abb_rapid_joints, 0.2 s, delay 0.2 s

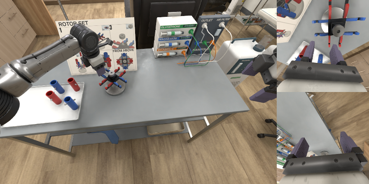R joints -26 127 31 109 -58 78 -41, 454 -362 291, 2 1 -100, -96 27 -1, 94. L joints 92 27 -89 70 87 -89 -10, 664 181 161, 10 0 -100, -79 -61 -8, 47. Torso joints 295. Base. Camera 232 -2 584, 57 -1 -82, -2 -100 0
T_ROB_R: MoveAbsJ [-25.8,127.4,30.6,108.7,-58.4,78.3,-40.7], vmax, fine, tool0;
T_ROB_R: g_MoveTo 94.0;
T_ROB_L: MoveAbsJ [92.0,27.4,-88.5,70.1,87.0,-88.7,-9.7], vmax, fine, tool0;
T_ROB_L: g_MoveTo 46.9;
Set_torso [295.5];
Set_base [0.0,0.0,0.0];

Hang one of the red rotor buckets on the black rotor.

T_ROB_R: MoveAbsJ [-26.2,127.3,30.4,109.0,-58.8,77.7,-40.5], vmax, fine, tool0;
T_ROB_L: MoveAbsJ [90.2,39.0,-87.2,79.3,81.5,-83.2,12.1], vmax, fine, tool0;
Set_torso [300.3];
